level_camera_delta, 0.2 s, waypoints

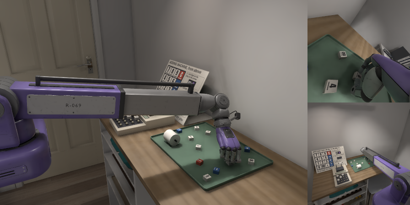R 265 547 801, -8 100 -2, 25 0 -97, 5, tips 18 30 104, 18 62 105, 7 36 87, -9 31 78, -18 32 70. Base. Camera 558, -1 34 94, 100 4 0

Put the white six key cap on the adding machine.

R500500500500500500495t500505498i500496498m500498496r500499496l502499496
